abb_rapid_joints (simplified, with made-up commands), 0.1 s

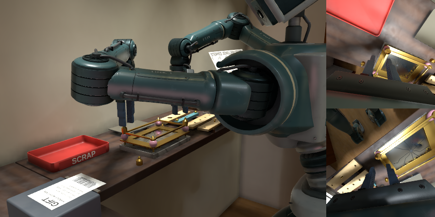R joints 122 13 -108 103 -61 74 103, 375 6 951, 0 0 -100, 37 93 0, 32. L joints 101 49 -87 108 100 -98 -110, 432 206 951, 1 0 -100, 18 -98 0, 32. Torso joints 299. Base. Camera -194 821 1191, 60 -76 -23, -79 -62 -2
T_ROB_R: MoveAbsJ [121.8,12.9,-108.1,103.4,-61.4,74.4,103.2], v10, fine, tool0;
T_ROB_R: g_MoveTo 31.9;
T_ROB_L: MoveAbsJ [100.6,49.5,-87.4,108.1,99.6,-97.7,-109.9], v10, fine, tool0;
T_ROB_L: g_MoveTo 31.9;
Set_torso [298.7];
Set_base [0.0,0.0,0.0];

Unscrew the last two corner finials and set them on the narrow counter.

T_ROB_R: MoveAbsJ [126.3,11.1,-110.4,105.5,-57.3,71.2,129.4], v200, fine, tool0;
T_ROB_L: MoveAbsJ [100.2,46.8,-86.5,104.7,99.0,-98.2,-137.1], v150, fine, tool0;
Set_base [-0.2,-0.1,0.0];
